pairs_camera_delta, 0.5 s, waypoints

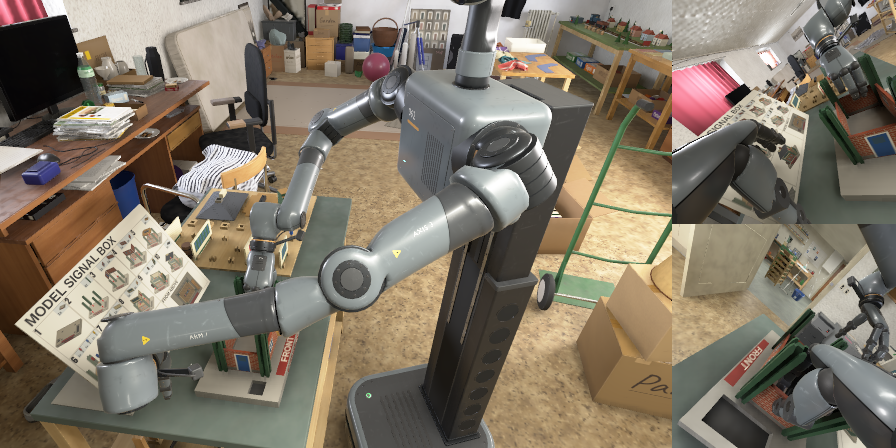R -178 203 1009, -5 85 53, -10 52 -85, 6, tips 17 35 123, 24 58 125, 6 57 125, -14 43 56. L -339 274 786, -10 65 75, 34 73 -59, 96, tips 17 13 122, 29 -106 123, 6 -107 125, -18 -107 121. Base. Camera 829, 1 -82 -57

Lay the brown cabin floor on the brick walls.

R: position x=+0 y=+0 z=+0 grip=+9 thumb thumb_x=+0 thumb_y=-4 thumb_z=+0 index index_x=+1 index_y=+4 index_z=+0 middle middle_x=+0 middle_y=+5 middle_z=+0 ring ring_x=+0 ring_y=-2 ring_z=+9 | L: position x=+0 y=+0 z=+0 | base forward=+0 left=+0 turn_left=+0.0
